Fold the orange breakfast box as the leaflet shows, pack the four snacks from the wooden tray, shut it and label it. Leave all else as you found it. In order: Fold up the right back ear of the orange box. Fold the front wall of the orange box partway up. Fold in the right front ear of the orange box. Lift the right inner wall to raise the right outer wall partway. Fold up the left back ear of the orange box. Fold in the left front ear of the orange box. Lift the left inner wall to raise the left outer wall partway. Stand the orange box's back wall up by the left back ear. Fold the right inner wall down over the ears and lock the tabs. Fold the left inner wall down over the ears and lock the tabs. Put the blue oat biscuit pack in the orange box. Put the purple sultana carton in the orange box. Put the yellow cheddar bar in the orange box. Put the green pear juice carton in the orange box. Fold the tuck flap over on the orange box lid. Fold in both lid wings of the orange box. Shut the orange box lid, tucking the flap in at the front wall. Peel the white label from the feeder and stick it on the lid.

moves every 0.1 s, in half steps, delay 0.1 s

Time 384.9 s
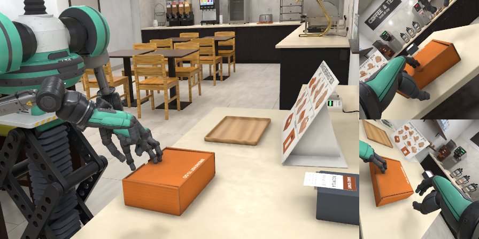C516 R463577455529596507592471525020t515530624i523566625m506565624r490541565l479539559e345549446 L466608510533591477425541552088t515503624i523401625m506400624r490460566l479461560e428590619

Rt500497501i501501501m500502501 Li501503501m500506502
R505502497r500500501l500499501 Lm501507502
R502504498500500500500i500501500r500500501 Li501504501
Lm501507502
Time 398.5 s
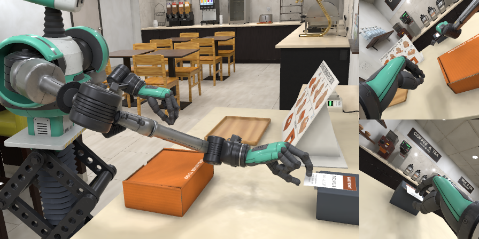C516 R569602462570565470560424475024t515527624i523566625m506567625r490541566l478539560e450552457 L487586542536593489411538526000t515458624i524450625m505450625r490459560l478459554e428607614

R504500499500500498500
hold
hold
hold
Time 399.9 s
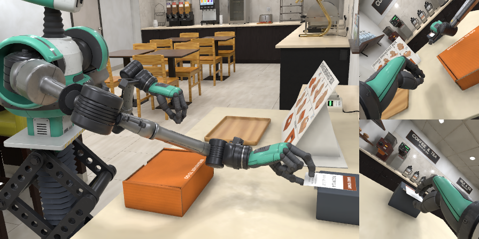C516 R569602462571564470559423475016t515532625i524563625m506563625r490541566l478539560e450552457 L498587549525596490418527551000t515458624i524450625m505450625r490459560l478459554e438603624

Rt500505500i500496500m500495500 L611494574515574519500
Ri500496500m500495500 L611492578510578514500
Rt499505500i500495500m500495500 L606490581503578509500
R498498500t499505500i500495500m500495500 L598490579495574505500e564442517
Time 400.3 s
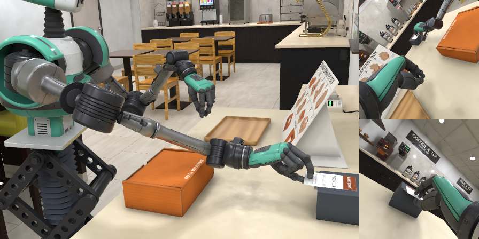C516 R569602462571564470558423475005t515537625i524558625m506556625r490541566l478539560e450551458 L519586563509599489453514587000t515458624i524450625m505450625r490459560l478459554e454591633

R498488500498500498500t500505500i500495500m500495500 L571492561492554501500
R496478501499500496500t500505499i500495500m500499499 L541494535494534499500
R494462501497500493500t500504499m500498499 L516496515
R491452505495500491500t500507498i499498499m500496498r500500499l501501499 L505498505500506500500
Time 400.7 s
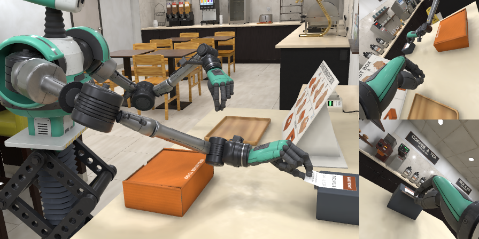C516 R569598462572562469557421476000t515540625i524554626m507555626r490541566l478539560e449550456 L529585572504598483479517596000t515458624i524450625m505450625r490459560l478459554e461585634

R489434504494500487500t501512496i499496497m499493497r500500497l501500497
R485426508494500485500t502515494i499495497m499492496l501500497e485474479
R479422515495498483500m499493497r500500497l501500497e484470477
R471424528493496483500r500500497l501500497e482472477
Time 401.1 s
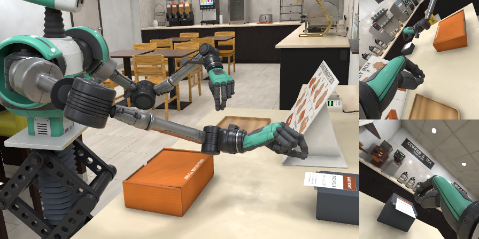C516 R566584464578553467549415479000t515546623i524553624m506552624r490540563l479539557e446545452 L529585572504598483479517596000t515458624i524450625m505450625r490459560l478459554e461584634

R455442553494492487500r500500497e478482476
R439460583498488489500r500500497l500500498e479488480
R427476605499484494500r500500497l500500498e486494487
R421484617499482494500t501509497i498496499m500495498l500500498e491500492
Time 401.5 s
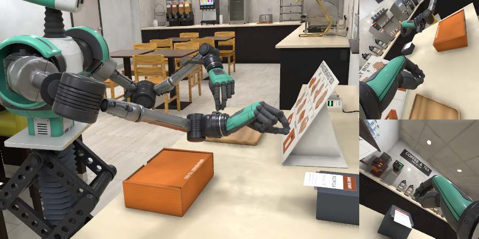C516 R555575479584546472543411485000t515546623i524553624m506551625r490540559l479539554e442542448 L529585572504598483479517596000t515458624i524450625m505450625r490459560l478459554e461584634

R421488620499482496500t500501500i499500500m500499500r500501497l500501498e495502495
R421490620499480496500r499501499l500501499e505506505
R421488620501480496500m500499499r499502500l500501500e512506512
R419490622501480494500r500501502l500501502e519508517
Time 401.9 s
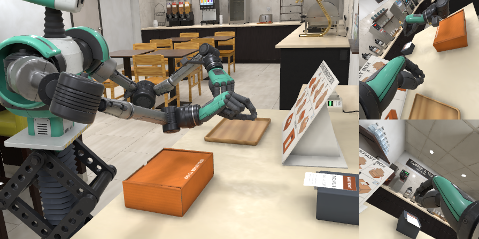C516 R540572503589543482542410491000t515544624i523554625m506552625r490541558l479540552e443543448 L529585572504598483479517596000t515458624i524450625m505450625r490459560l478459554e461585634

R419488622499482494500l500500502e526510525
R419492622499482496500r500500502e533514534
R420488622499482496500e539514543
R421488620501480496500e542516552
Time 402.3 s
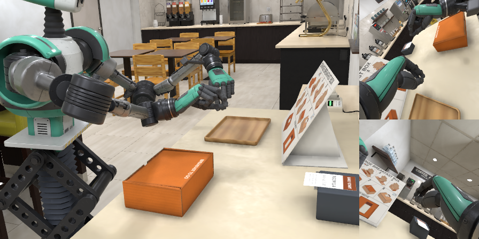C516 R524569528592539493539408497000t515544624i523554625m506552625r490542560l478540554e449545455 L529585572504598483479517596000t515458624i524450625m505450625r490459560l478459554e461584634

R427490609501482496500e540518553
R437490597501484496500e536516553
R459492564498490498500
R481498527
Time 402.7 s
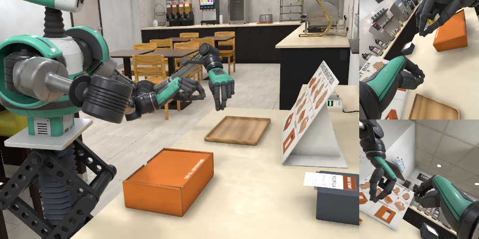C516 R512568548593537503537407501000t515544624i523554625m506552625r490542560l478540554e456548464 L529585572504598483479517596000t515458624i524450625m505450625r490459560l478459554e461584634

hold
hold
Rl501500501
hold
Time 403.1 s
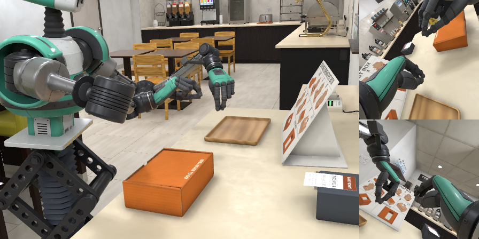C516 R511568548593537503537407501000t515544624i523554625m506552625r490542560l479540555e456548465 L529585572504598483479517596000t515458624i524450625m505450625r490459560l478459554e461584634

hold
hold
L498500498
hold
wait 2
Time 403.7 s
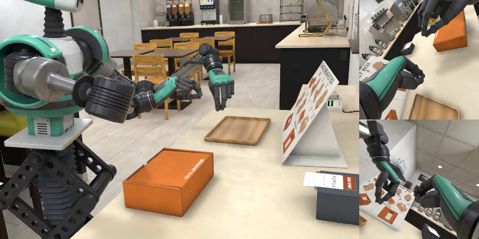C516 R511568548593537503537407501000t515544624i523554625m506552625r490542560l479540555e456548465 L529585572504598483479517596000t515458624i524450625m505450625r490459560l478459554e461584634

R522500475516510515500t500502499
R546502445532522528500t500496500i500504500m500504500r500500502l500500502
R559508417537530535500t500487501i501510501m500511501l500500503e475504465 L500498500
R559514404529530533500t500484501i501512501m500513501r500500502e472494461
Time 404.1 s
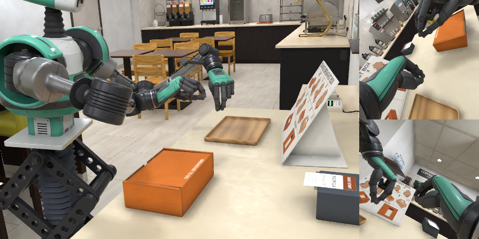C516 R517568541588548501548413485000t515542624i523556625m506554625r490542562l479540556e453550461 L529585572504598483479517596000t515458624i524450625m505450625r490459560l478459554e461584634

R556518394514528527500t500488500r500500502l500500502e467488456
R549524389499524518500r500500502e463490455
R544528386490520512500e463490457
R542530383486520510500r500499501l500499501e464490461
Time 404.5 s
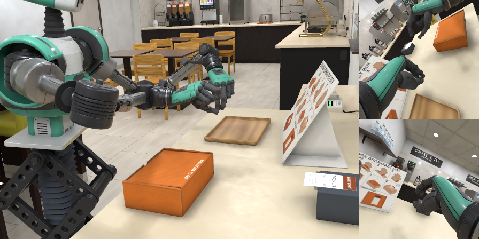C516 R527573519578562490557424469023t515528624i524566626m506566626r490542564l478540559e446548452 L529585572504598483479517596000t515458624i524450625m505450625r490459560l478459554e461584634

R544530382486520510500r500499501e467492468
R546530384486518510500e472490475
R551530389488514508500r500499501
R559526392489510506500
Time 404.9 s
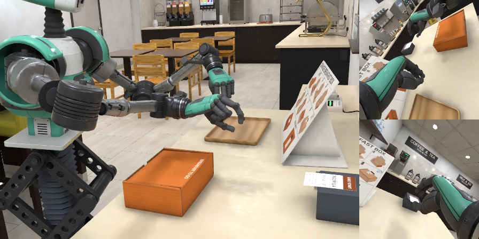C516 R536580495571566474558425468024t515528624i524567626m506566626r490541565l478539559e440546446 L529585572504598483479517596000t515458624i524450625m505450625r490459560l478459554e461584634

R570528400491504507500
R578526408495498505500e498496498
R579524418497494504500e506496503
R568518432498492502500e507498505
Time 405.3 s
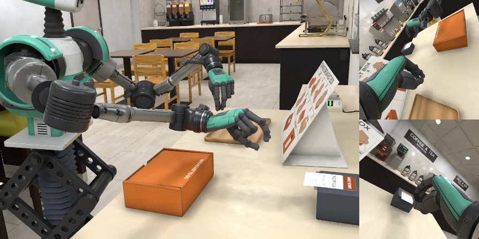C516 R550585475568567470561426471024t515528624i524567626m506566626r490540566l478539559e439546445 L529585572504598483479517596000t515458624i524450625m505450625r490459560l478459554e461585634

R541510460498494502500
R516502487
hold
hold
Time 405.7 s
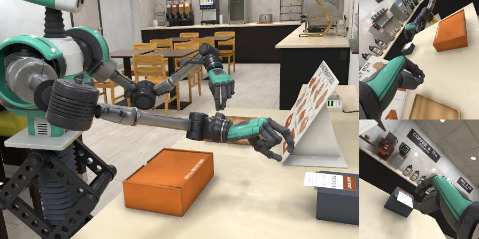C516 R557587467568568471562426474024t515528624i524567626m506566626r490540566l478539559e440546446 L529585572504598483479517596000t515458624i524450625m505450625r490459560l478459554e461584634

hold
hold
R509522497
R519542493502500502500
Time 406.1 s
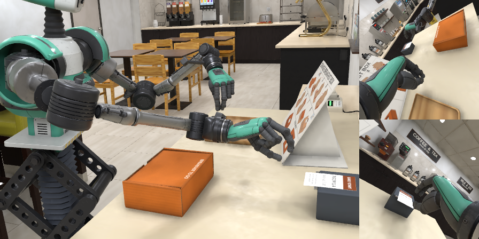C516 R557588467568567471562426474024t515528624i524567626m506566626r490540566l478539559e440546447 L529585572504598483479517596000t515458624i524450625m505450625r490459560l478459554e461584634

R528560489
R533558487
R533550487498500498500
R533534487495500491500e523520530
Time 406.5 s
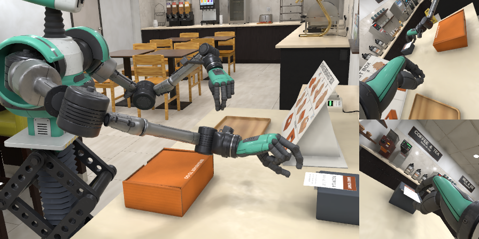C516 R564600464567568471563427473024t515528624i524567626m506566626r490540566l478539559e445552452 L529585572504598483479517596000t515458624i524450625m505450625r490459560l478459554e461584634

R531520487494500485500
R529510487493500483500
R526506488493500483500
R522502491493500483500
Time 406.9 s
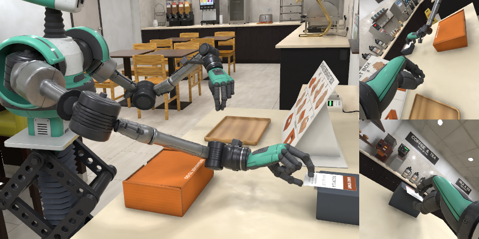C516 R570602462574559468555419477024t515528624i524567626m506566626r490540566l478539559e449556458 L529585572504598483479517596000t515458624i524450625m505450625r490459560l478459554e461584634

R511502496
hold
hold
hold
Rt500504500i500493499m500494499
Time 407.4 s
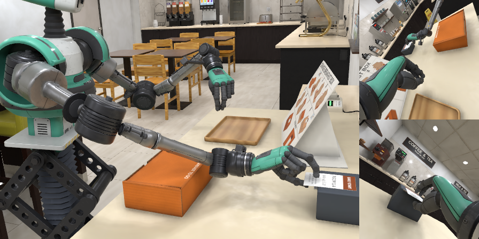C516 R572603461577555467551417478024t515528624i524567626m506566626r490540566l478539559e450558460 L529585572504598483479517596000t515458624i524450625m505450625r490459560l478459554e461584634

R502500498
Rt500504500i499494500m500494500
Rt500504500i499496500m500496500
Ri500496500m500495500
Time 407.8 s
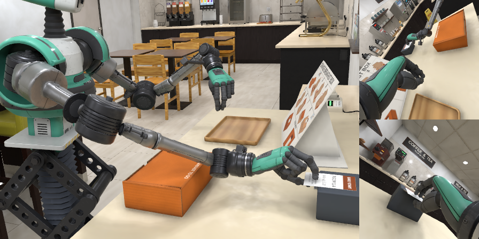C516 R572603461577555467551417478012t515532624i524559625m506559625r490540566l478539559e450558461 L529585572504598483479517596000t515458624i524450625m505450625r490459560l478459554e461584634

Rt500504500i500495500m500495500
Rt500504500i500496500m500495500
R502498500t500504500i500495500m500495500
R502496500t500505500i500499500m500500499
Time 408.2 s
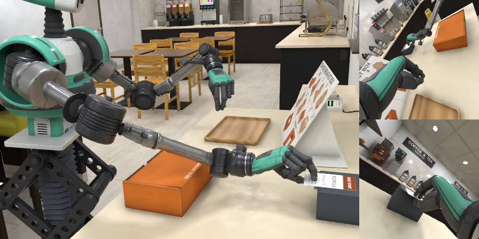C516 R572602461577555467551417479005t515535625i524554626m506555626r490540566l478539559e450558460 L529585572504598483479517596000t515458624i524450625m505450625r490459560l478459554e461584634

R502494500500500498500t500503499i500498499m500498498 L500500500
R502486498498500498500t501508497i499496498m500496497r500500499l501500499
R502478498498500498500t502511495i498493497m500493497r500500497l501500497
R498470500498500498500t502512496m500494498
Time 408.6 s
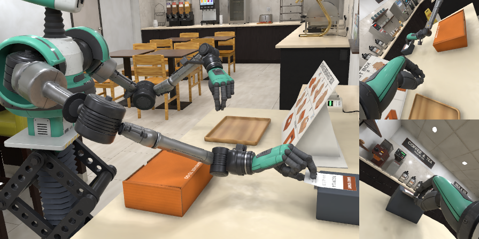C516 R572600461577554467550416479000t515540623i524552625m506552624r490540565l479539558e450558460 L529585572504598483479517596000t515458624i524450625m505450625r490459560l478459554e461585634

R491464503499500496500t501510497i498494498r500500497l501500497
R487454506499500496500r500500497
R487446506499500496500m499494497l501501498e490472478
R487436506499500496500i499493498m499493497r500500497l500500498e488468476
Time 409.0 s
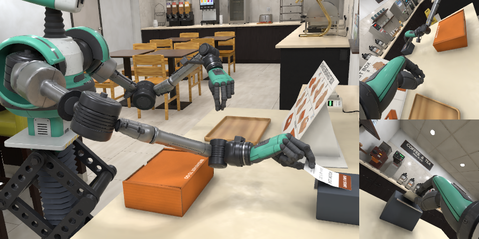C516 R570591462579552466547414480000t515541623i523552625m506552625r490540561l479539555e448554456 L529585572504598483479517596000t515458624i524450625m505450625r490459560l478459554e461584634

R485430506497500493500l500500498e482468473
R483432505497500493500t501510496r500501497l500500498e482474475
R485442506e485478479
R491462503498500498500e492486488
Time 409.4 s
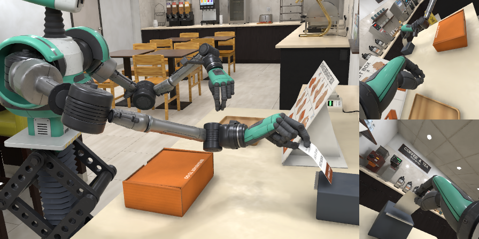C516 R567578463581548466544412481000t515540623i523551625m506551625r490541558l479540553e445548451 L529585572504598483479517596000t515458624i524450625m505450625r490459560l478459554e461584634

Rt501511496i499495497r499501499l500501499
hold
hold
Rr500501499l500501499
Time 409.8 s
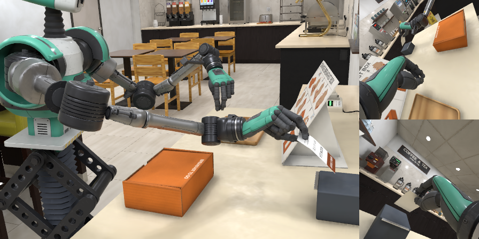C516 R567576463581548465544412482000t515540623i524551624m506551625r490541557l478541552e445548451 L529585572504598483479517596000t515458624i524450625m505450625r490459560l478459554e461584634

R485496520500496498500
R456490554500492498500
R431486586501488496500
R415482605499486496500e477494480
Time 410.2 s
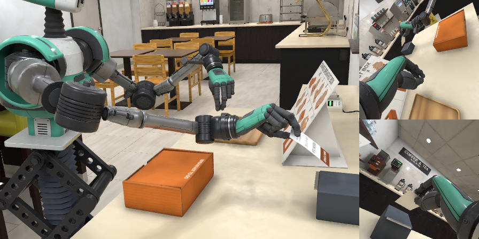C516 R560575472583547469544412484000t515540623i524551624m506551625r490542556l478541551e441548448 L529585572504598483479517596000t515458624i524450625m505450625r490459560l478459554e461584634

R407480616499484496500e482492485
R405476620499482496500e488496490
R405480618501482496500e494502497
R405480618501484496500e505506505
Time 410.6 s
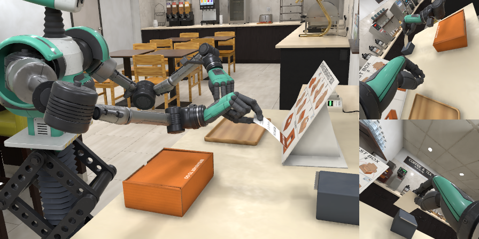C516 R542571496587544479543410489000t515540623i524551624m506551625r490542556l478541551e439547445 L529585572504598483479517596000t515458624i524450625m505450625r490459560l478459554e461584634

R405480620501484496500e514508513
R405482620499482496500e521514520
R407480620499482496500e532512530
R407480620499482496500e540518541
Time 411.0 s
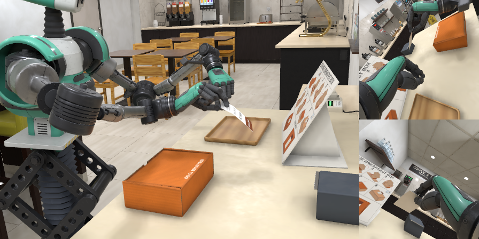C516 R523567520590541489541409494000t515540623i524551624m506551625r490542556l478541551e442549449 L529585572504598483479517596000t515458624i524450625m505450625r490459560l478459554e461584634

R407478620499484496500e548520553
R405480620501484496500i499495499m499493496r500501499e552524564
R410480613501484496500e553524572
R420484602499484496500
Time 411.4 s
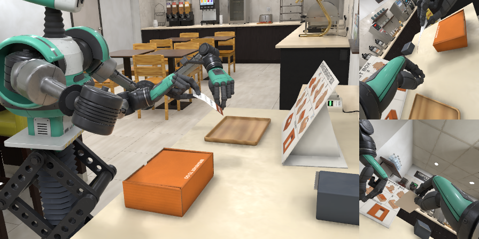C516 R505563544592539499539408499000t515540623i524551625m506550624r490543556l478541551e452553461 L529585572504598483479517596000t515458624i524450625m505450625r490459560l478459554e461584634

R441488573499488496500e527530557
R469492537500494498500
hold
hold
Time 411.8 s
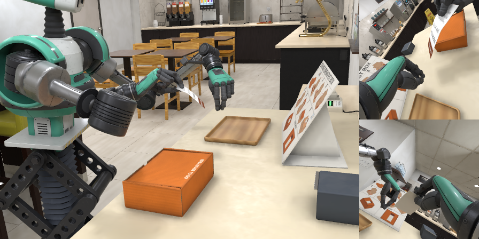C516 R497561554593537503537407501000t515540623i524551625m505550624r490543556l478541551e456557469 L529585572504598483479517596000t515458624i524450625m505450625r490459560l478459554e461584634

hold
hold
hold
R500500502
R502500502
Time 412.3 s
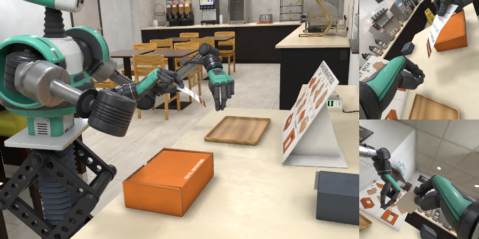C516 R497562554593537503537407501000t515540623i524551625m505550624r490543556l478541551e456557468 L529585572504598483479517596000t515458624i524450625m505450625r490459560l478459554e461584634

hold
hold
hold
B499500496
B497498485
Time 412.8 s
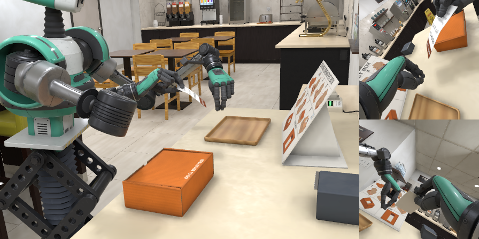C516 R498562554593537503537407501000t515540623i524551625m505550624r490543556l478541551e456557469 L529585572504598483479517596000t515458624i524450625m505450625r490459560l478459554e461584633

Rt501510497i498494497 B493497469
B488496453
B485495440
B483494431
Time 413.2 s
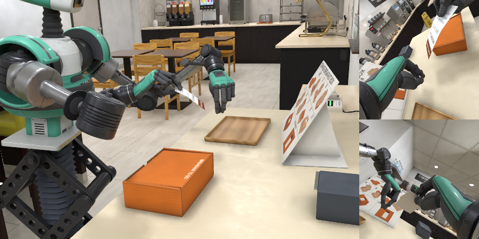C516 R494562544593538494537407498000t515540624i524551625m505550624r490543556l478541551e441557461 L527586558502598483488517598000t515458624i524450625m505450625r490459560l478459554e465584624

B482493426
B481494424
B482494427
B483495434
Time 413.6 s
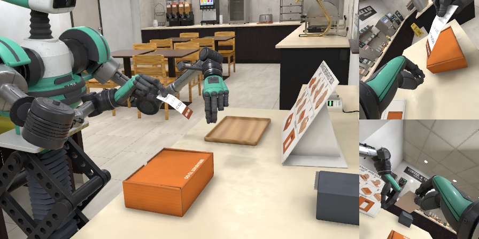C516 R480562522590537476536407490000t515540624i524551625m505550624r490543556l478541551e412557452 L516585529499599483509517598000t515458624i524450625m505450625r490459560l478459554e469584607

B486495445
B490496458
B494498474
hold
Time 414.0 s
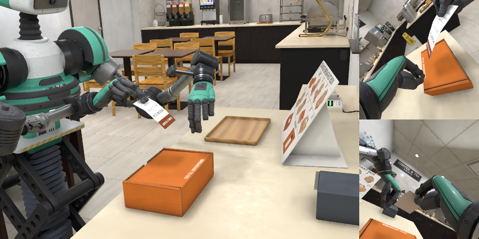C516 R468561509585537463534407485000t515540624i524551625m505550624r490543556l478541551e393557450 L504585512497599483523517596000t515458624i524450625m505450625r490459560l478459554e470584596

hold
hold
hold
hold
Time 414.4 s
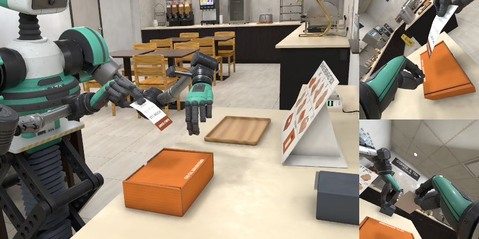C516 R469562509585537462534407485000t515540624i524551625m505550624r490543556l478541551e393557450 L504585511496598483524517596000t515458624i524450625m505450625r490459560l478459554e470584596

R516520474
R537542449
R551560425e462498475
R551564423e469496481
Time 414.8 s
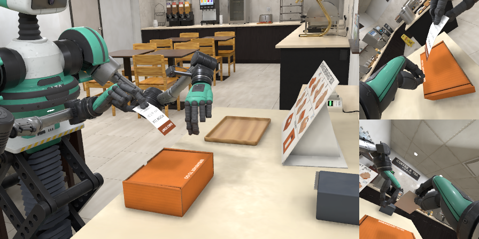C516 R473567503585537462534407485000t515540624i524551625m505550624r490543556l478541551e388558447 L504585511496598483524517596000t515458624i524450625m505450625r490459560l478459554e470584596

R544564434e478502488
R530558454e486510498 L498500498
R514552478e493516503 L494504487
R501546492e499518506 L490508474
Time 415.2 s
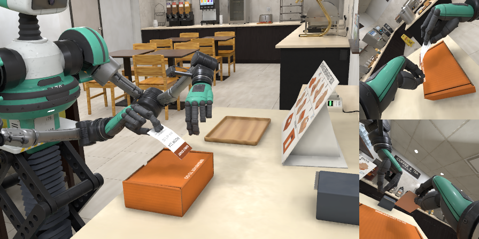C516 R481579490585537462534407485000t515540624i524551625m505550624r490543556l478541551e385559446 L504585510496598483524517596000t515458624i524450625m505450625r490459560l478459554e470584596

R493542503501500504500e499516506 L485514459
R491538503503500509500e497514504 L481520446
R489530504506500511500e496508501 L476522435
R487528506508500515500 L474524435
